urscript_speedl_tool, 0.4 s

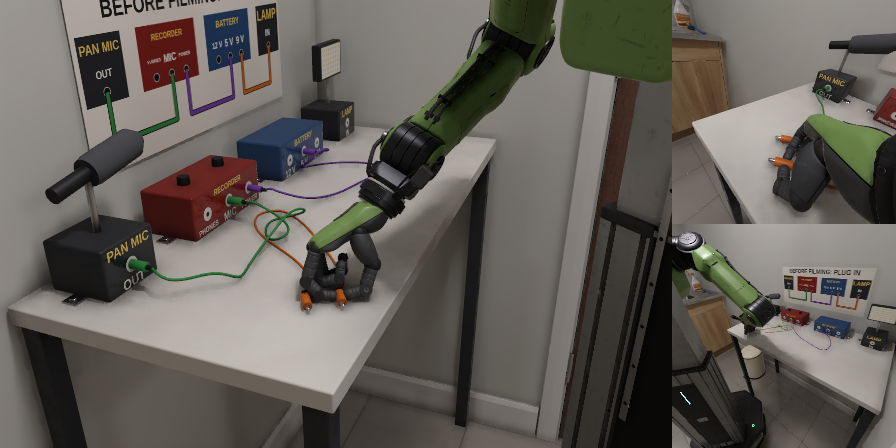R -3 424 687, 2 92 -40, -100 0 -5, 0, tips 18 35 105, 19 57 106, 7 43 67, -10 40 59. Base. Camera 419, -1 41 91, 100 2 0

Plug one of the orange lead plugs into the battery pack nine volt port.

speedl(in_tool([0.009, -0.003, -0.035, 0.06, -0.06, 0.02]), a=5)
rq_move(254)
set_thumb([0.000, 0.000, 0.000])
set_index([0.000, 0.000, 0.000])
set_middle([0.000, 0.000, -0.008])
set_ring([0.000, 0.002, -0.004])
set_base([0.000, 0.000, 0.000])
